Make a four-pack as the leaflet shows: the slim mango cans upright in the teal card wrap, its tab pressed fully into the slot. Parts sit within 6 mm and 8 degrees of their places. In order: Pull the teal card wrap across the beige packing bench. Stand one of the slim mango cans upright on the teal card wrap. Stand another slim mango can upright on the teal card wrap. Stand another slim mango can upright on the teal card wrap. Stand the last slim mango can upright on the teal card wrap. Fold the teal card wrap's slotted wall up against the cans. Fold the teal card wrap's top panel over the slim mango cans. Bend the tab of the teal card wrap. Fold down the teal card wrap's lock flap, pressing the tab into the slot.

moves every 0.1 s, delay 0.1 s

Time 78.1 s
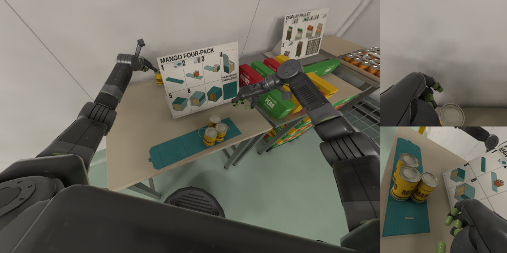C556 R565616359495600501401495516018t517525606i517570608m506544575r490540566l479539560e609580284 L448610436557571541559500419056t515502625i515405626m506457575r490460566l478461560e425586318 E512554

L501499499
hold
hold
L501498498
L501498498
hold
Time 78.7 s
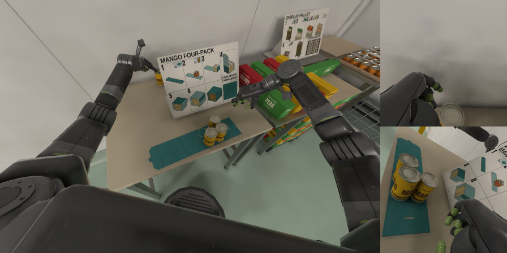C556 R565616359495600500401495516018t517525606i517570608m506544575r490540566l479539560e609580284 L448611436557571542559500419056t515502625i515405626m506457575r490460566l478461560e425586318 E512554

hold
L505512501t500499500i500501500
L510525503t500497500i500504500
L512529504
L508519503t500497500i500503500
L503508500t500497500i500502500
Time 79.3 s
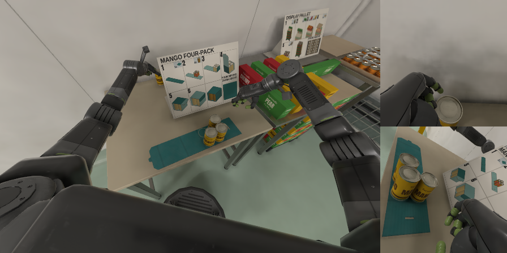C556 R565616359495600500401495516018t517525606i517570608m506544575r490540566l479539560e609580284 L451619438557571541559500419051t515499625i515409626m506457575r490460566l478461560e429587319 E512554

Lt500499500i500501500
Lt501493500i501508500m500499499r500500498l501500499
L501500499t501488500i501512500m500500497r500500497l501500497
Lt501482499i501518499m500500497
Lt501480498i501519498m500500497r500500497l501500497
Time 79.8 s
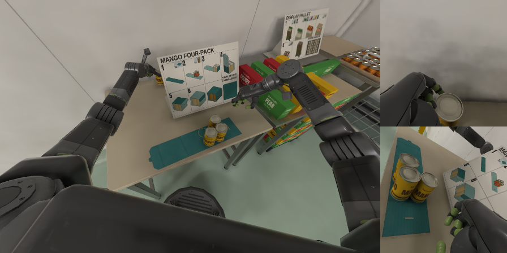C556 R565616359495600500401495516018t517525606i517570608m506544575r490540566l479539560e609580284 L452621438557571542559500419036t516489625i516419626m506456572r490460564l479461558e430587319 E512554

Lt501479496i501519496m500500497r500500497l501499497
Lt501479496i502520496m500500497
Li502521496m500500497r499500497l500500498
Lm500500497l500500498
Lm500500497r500499497l500500498
hold
Li502520496m500499498r500499498l500499498
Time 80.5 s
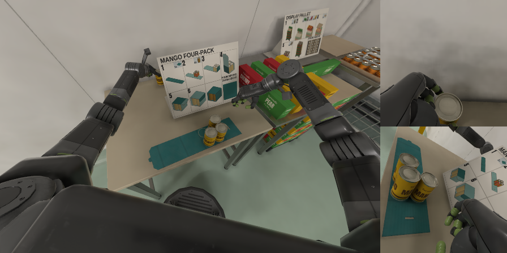C556 R565616359495600500401495516018t517525606i517570608m506544575r490540566l479539560e609580284 L452621438557571542559500419031t515485624i515422625m506456565r490459558l479460553e430587319 E512554

hold
hold
L500497499m500499499r499499499l500499499
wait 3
L495486493500502500500e487498497
L488477487500504500500
L474475475501506500500
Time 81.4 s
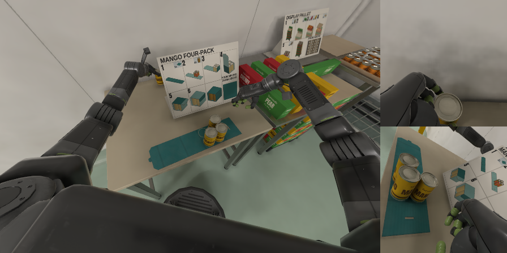C556 R565616359495600500401495516018t517525606i517570608m506544575r490540566l479539560e609580284 L451618437558571541558500419032t515485624i515422625m506455563r490458556l478458551e429587318 E512554

L465483465500507500500
L461489457500509500500
L466491454500510500500
L478493451500511499500
L490494449500512500500
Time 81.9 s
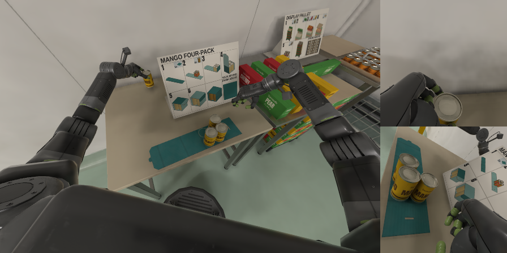C556 R566616359495600500401495516018t517525606i517570608m506544575r490540566l479539560e609580284 L436612420562571534548500412032t514485624i515422625m506455563r490458556l478458551e409591306 E512554

L504495446500514500500e463499463
R501499499 L513496444500516500500
L520497443500517499500
L522498443500517499500
L524498443500516499500
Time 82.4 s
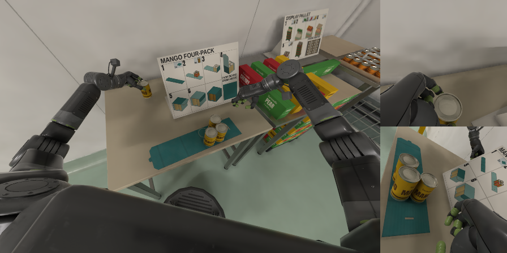C556 R566616359495600500401495516018t517525606i517570608m506544575r490540566l479539560e609580285 L440612395568571519527500404032t514485624i515422625m506455563r490458556l478458551e392591289 E512554

L524498443500516500500t503480497r500499500
L524498443499516500500
L524498443499517500500
L524498444500517499500
L526498445500516499500
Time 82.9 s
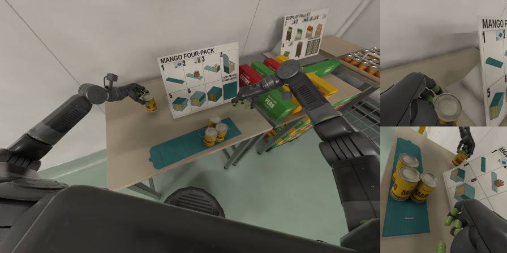C556 R566616359495600500401495516018t517525606i517570608m506544575r490540566l479539560e609580285 L451612369570571501502500400032t515485624i515423625m506455563r490457556l478458551e381586275 E512554

L529498449500515499500
L533498455500513500500
L539500464500512500500
L544501471500510500500
L550501479499508499500
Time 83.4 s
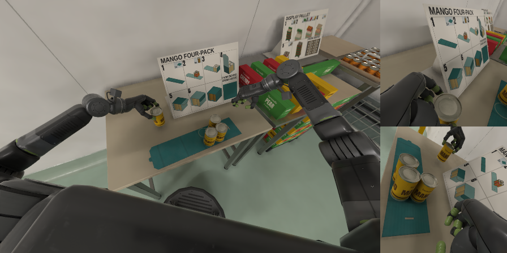C556 R566616360495600500401495516018t517525606i517570608m506544575r490540566l479539560e609580285 L466612347569571486480500402032t515485624i515423625m506455563r490457556l478459551e377582269 E512554

L555501484499506500500
L559502490500505500500
L561502494501504500500
L560502496500504500500
L557502496500504500500
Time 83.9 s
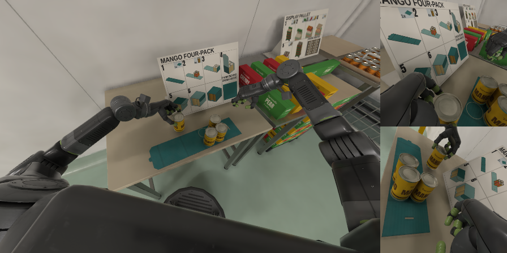C556 R565616359495600500401495516018t517525606i517570608m506544575r490540566l479539560e609580285 L492614342568571480471500404032t515485624i515423625m506455563r490457556l478459551e390598279 E512554

L549503496500503500500
L542503496501503500500
L535502496501503500500
L529501497501503500500
L518501498500502500500
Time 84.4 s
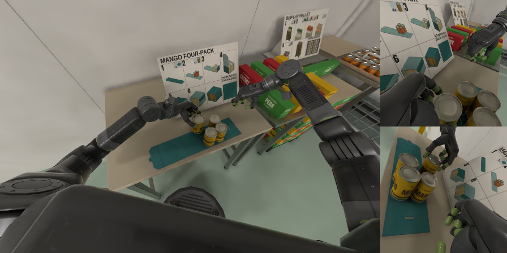C556 R565616359495600500401495516018t517525606i517570608m506544575r490540566l479539560e609580285 L512616340566571476465500406032t515485624i515423625m506455563r490457556l478459551e408609288 E512554

hold
hold
hold
hold
hold
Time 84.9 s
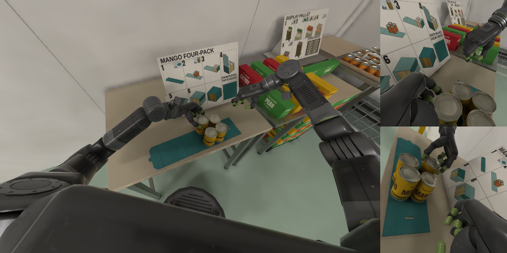C556 R565616359495600500401495516018t517525606i517570608m506544575r490540566l479539560e609580285 L516616340566571475464500407032t515485624i515423625m506455563r490457556l478458551e412610290 E512554

L499499499
L499500499
hold
hold
hold
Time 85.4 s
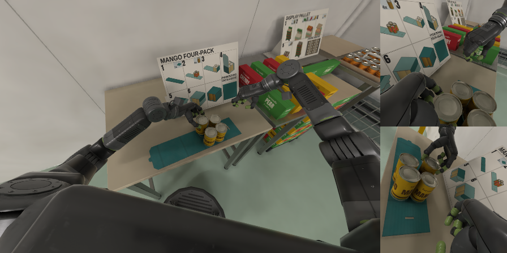C556 R565617359495600500401495516018t517525606i517570608m506544575r490540566l479539560e609580285 L516617340566571475464500407032t515485624i515423625m506455563r490457556l478458551e412611290 E512554

L503501498
L506503497
L508505495
L508505495
L505505496
L503504498
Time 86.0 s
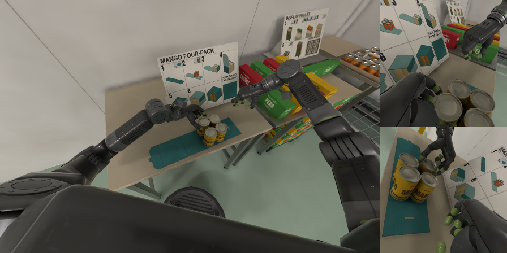C556 R565617359495600500401495516018t517525606i517570608m506544575r490540566l479539560e608580285 L518619339566571475464500407032t515485624i515423625m506455563r490457556l478458551e414612289 E512554

hold
L500500499
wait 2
L500500499t501481497i502518497
Lt500490500i501506501m500501501
Lt500503502i500491502m500501505r500501502l500500501
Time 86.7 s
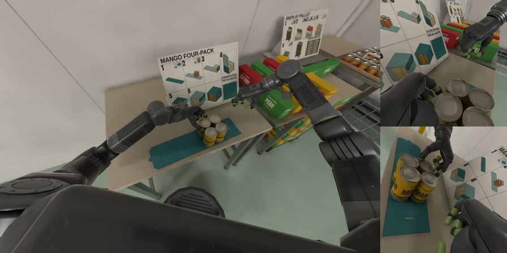C556 R565617359495600500401495516018t517525606i517570608m506544575r490540566l479539560e609580285 L519620338566571475464500407032t516485624i515423625m506455563r490457556l478459551e414613289 E512554

Lt499520500i499477499m500500506r500502506l500501503
Lt500524498i500475497m500500506r500502508l501502506
Lt500518498m500500506l501502507
Lt500511498i500493498m500501505r500500505
Lm500501504r500500502
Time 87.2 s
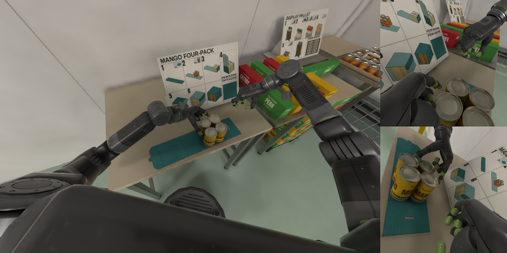C556 R565617359495600500401495516018t517525606i517570608m506544575r490540566l479539560e608580285 L519621338566571475464500407068t515509624i515396624m506456572r490460564l479461558e414613289 E512554

Li500499500r500500501l500500501
Lm500500502
hold
Lm499500502
L499492499t500491502i500505502m500500501
L496478499i500511502
